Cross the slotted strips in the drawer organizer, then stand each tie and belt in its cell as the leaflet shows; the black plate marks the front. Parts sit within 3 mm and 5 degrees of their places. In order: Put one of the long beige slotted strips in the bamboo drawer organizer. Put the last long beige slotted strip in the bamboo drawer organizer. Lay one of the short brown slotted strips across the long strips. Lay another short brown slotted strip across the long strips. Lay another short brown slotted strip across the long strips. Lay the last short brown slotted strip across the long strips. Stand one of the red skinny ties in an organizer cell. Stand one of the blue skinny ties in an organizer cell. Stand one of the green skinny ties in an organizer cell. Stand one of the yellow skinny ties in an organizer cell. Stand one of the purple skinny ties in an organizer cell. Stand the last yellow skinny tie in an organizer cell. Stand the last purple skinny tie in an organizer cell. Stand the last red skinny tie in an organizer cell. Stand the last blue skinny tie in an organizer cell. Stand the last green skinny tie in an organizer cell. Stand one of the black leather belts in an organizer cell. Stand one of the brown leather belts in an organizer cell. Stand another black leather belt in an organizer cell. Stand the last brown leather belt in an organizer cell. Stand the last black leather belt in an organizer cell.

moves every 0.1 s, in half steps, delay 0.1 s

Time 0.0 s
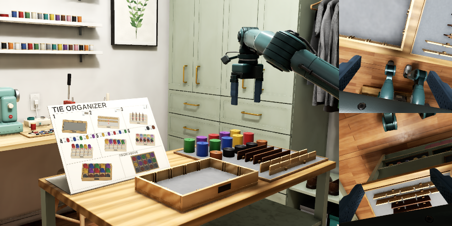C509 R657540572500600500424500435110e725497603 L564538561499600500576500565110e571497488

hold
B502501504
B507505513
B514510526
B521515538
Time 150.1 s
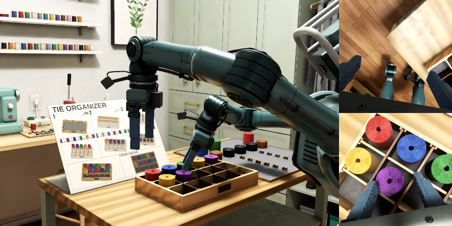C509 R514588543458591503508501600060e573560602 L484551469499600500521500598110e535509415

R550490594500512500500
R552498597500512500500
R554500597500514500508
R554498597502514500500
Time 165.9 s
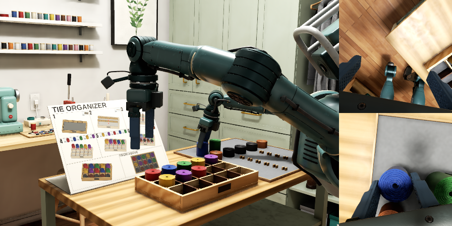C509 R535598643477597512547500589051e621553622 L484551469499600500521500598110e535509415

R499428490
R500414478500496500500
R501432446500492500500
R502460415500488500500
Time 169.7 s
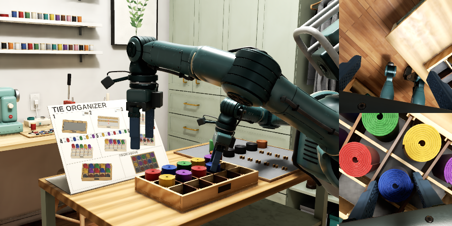C509 R538596562474597500505501600061e600560617 L484551469499600500521500598110e535509415

R500488500
R500468500
R502456520500504500500
R507456554502512502500
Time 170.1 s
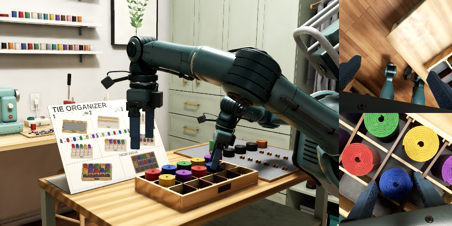C509 R538593562474596500505501600061e599559617 L484551469499600500521500598110e535509415

R510466583502518504500
R514482599503520506500
R515494607503522506500
R515498609503524506500
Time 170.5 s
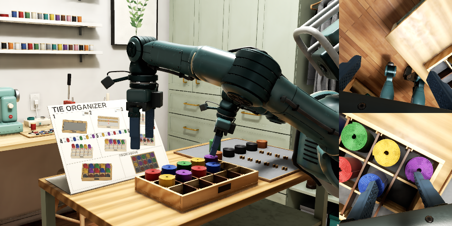C509 R540586578472596505516500599061e611555621 L484551469499600500521500598110e535509415

R515498609503524506507
R515498609503522506500
R515496609503522506500
R517496609502524504500
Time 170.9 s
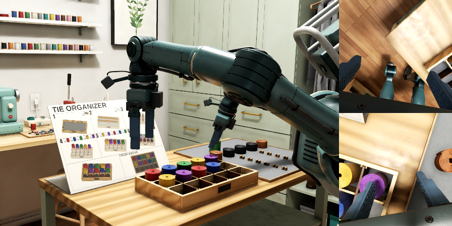C509 R542586602469594511533499594068e628550622 L484551469499600500521500598110e535509415

R517496609504524504500
R515498609505524506500
R515498609503524506500
R517496609503522506500
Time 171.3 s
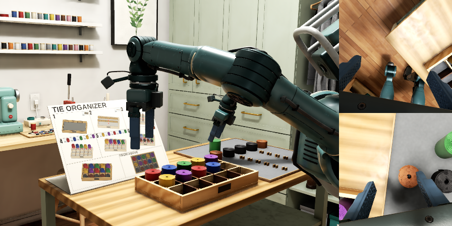C509 R545585625468593519550499587068e637547621 L484551469499600500521500598110e535509415

R517496607505522506500
R517496607505522506500
R513504587503518506500
R508518556502512504500
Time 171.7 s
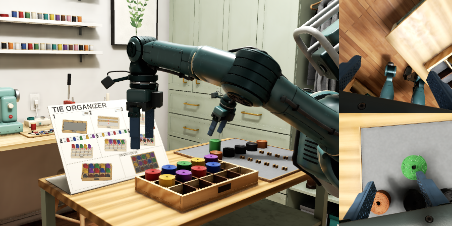C509 R549584649468591526564500577068e639546620 L484551469499600500521500598110e535509415

R503524526502506500500
R501520508
R500514500
hold
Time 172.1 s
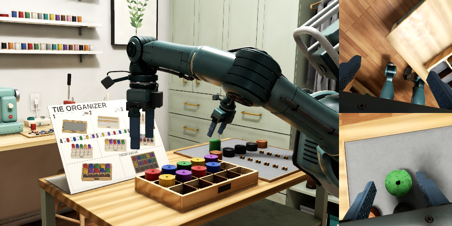C509 R550588657469591528568500574068e639546620 L484551469499600500521500598110e535509415

hold
hold
R500512500
R502522500500502502500
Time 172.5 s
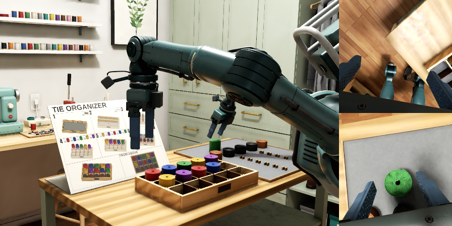C509 R550589657469591529568500574068e639546620 L484551469499600500521500598110e535509415

R502528500
R502526500
R500524500
R500520500
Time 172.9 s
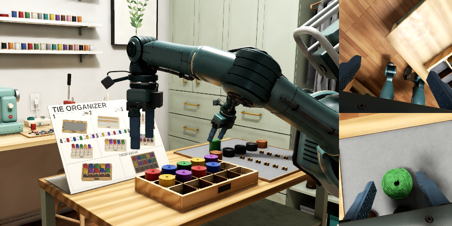C509 R550595657468590529568501573068e640545620 L484551469499600500521500598110e535509415

R500512500
hold
hold
R500500500500500500479
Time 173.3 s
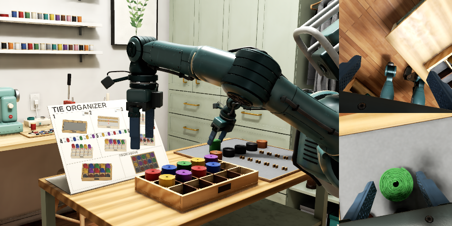C509 R550597657468590529568501573068e640545620 L484551469499600500521500598110e535509415

hold
hold
hold
hold
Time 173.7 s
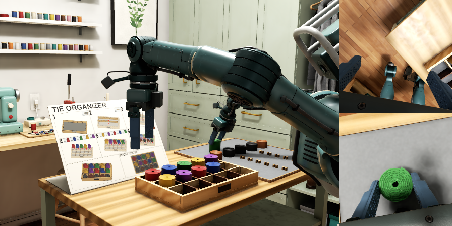C509 R550597657468590529568501573050e640545620 L484551469499600500521500598110e535509415

hold
R500500500500500500495
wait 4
R500478500
R500452498
R499426490500502500500
R500414476500506498500
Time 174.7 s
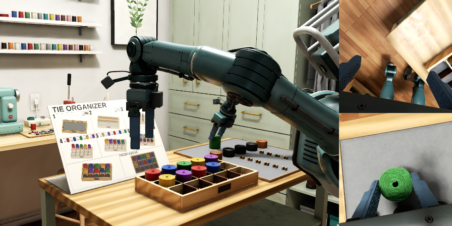C509 R550591657468590529569501573050e640545620 L484551469499600500521500598110e535509415

R501432446500516500500
R500464416500526500500
R498486400500532500500
R497498394498532500500
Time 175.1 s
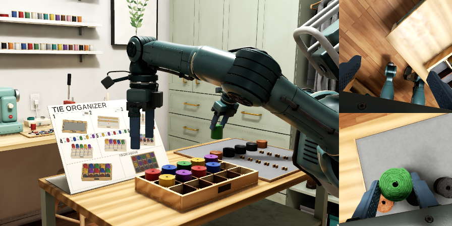C509 R550578643473590534578500562050e639545620 L484551469499600500521500598110e535509415

R499502392498532500500
R499502392498532498500e446518507
R499502392498534498500e432518507 Le500494500
R500502396500532500500e420518502
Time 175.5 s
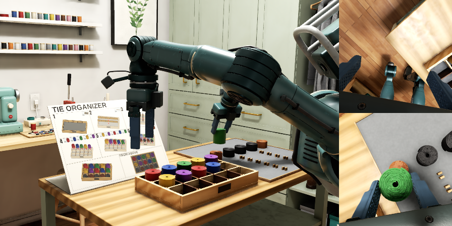C509 R550578620482591538591500542050e631549622 L484551469499600500521500598110e535509415

R499502408500528500500e424512500
R498502422498522500500e436490498
R499502428498520500500e447466495 Le500500500
R498502418498524498500e439448490
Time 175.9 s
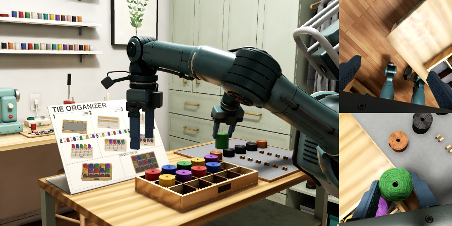C509 R551578601489590541597501523050e616550622 L484551469499600500521500598110e535509415

R498502402498530498500e422434482
R500502398500530500500e413438471
R500506403500528500500e418446466
R501520434498520500500e443462470
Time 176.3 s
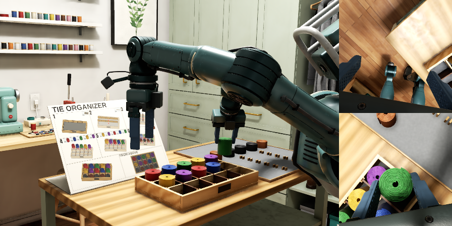C509 R551579580499590543600500503050e600538617 L484551469499600500521500598110e535509415

R501532468498512500500e474480484
R499532490e494492497
R500522498e500494498
R500510498
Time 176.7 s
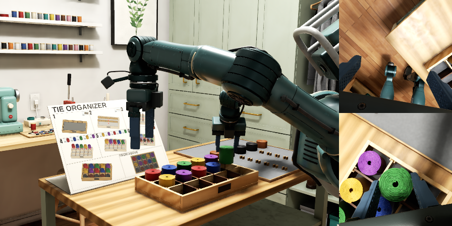C509 R551585574503591542600500495050e592532613 L484551469499600500521500598110e535509415

hold
hold
hold
R500516504e502496500
R502532504e502494500
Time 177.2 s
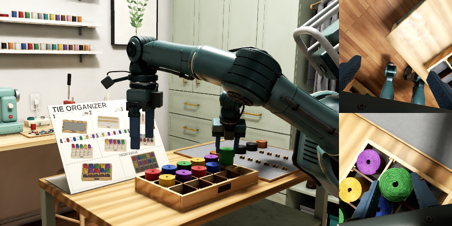C509 R551585574502591542600500495050e592531613 L484551469499600500521500598110e535509415

R502542504e498504498
R500542502
R500534500
R500522500
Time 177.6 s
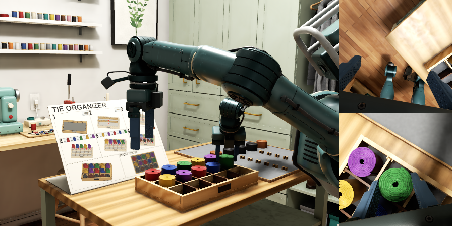C509 R551593574502591542600500495050e592532613 L484551469499600500521500598110e535509415

R500510500
hold
hold
R500502500500500500510
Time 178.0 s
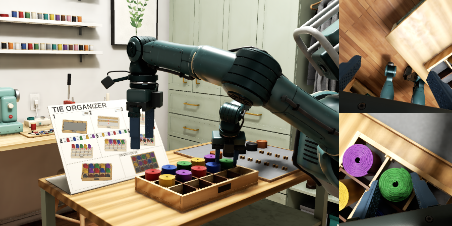C509 R551596574502591542600500495050e591533613 L484551469499600500521500598110e535509415

hold
hold
hold
R500488500
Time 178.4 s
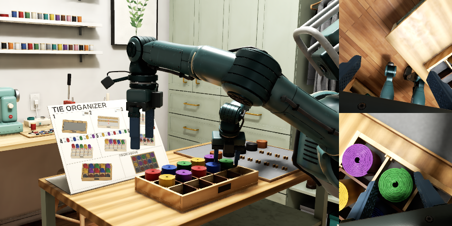C509 R551597574502591542600500495060e591534613 L484551469499600500521500598110e535509415

R500466500
R500452500e510474499
R500450500e512464497
R500462500e507466493
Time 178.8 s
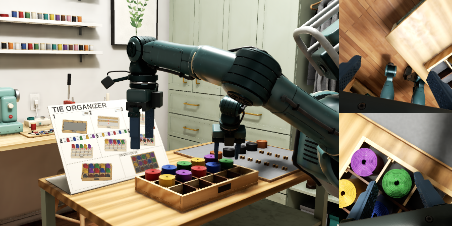C509 R551589574502591542600500495060e592531613 L484551469499600500521500598110e535509415

R500482500
hold
hold
hold
B492501499
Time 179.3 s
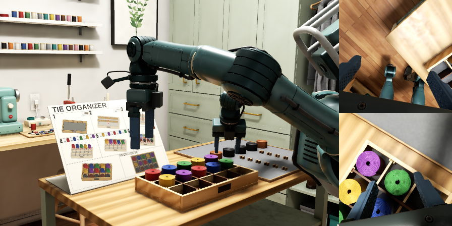C509 R551585574502591542600500495060e593526612 L484551469499600500521500598110e535509415

B479501498
B465502497
B454503496
B445504496
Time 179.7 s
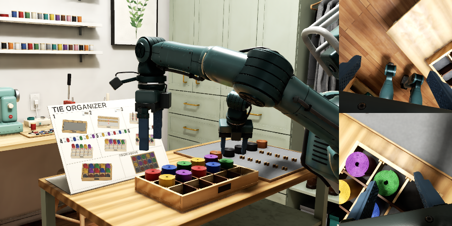C509 R559586573503591542600500494060e602526610 L491551468499600500521500598110e542509414

B441505495
B441505495
B445504495
B453503496
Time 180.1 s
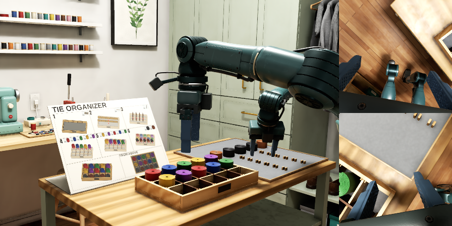C509 R585585566503591542600500493060e627526603 L515551462499600500523500597110e565509407

B463503497
B476502498
hold
hold
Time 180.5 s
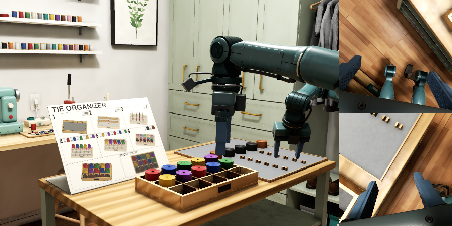C509 R602585562503590542600500492060e645526598 L531551458499600500524500597110e581509403

hold
hold
hold
hold
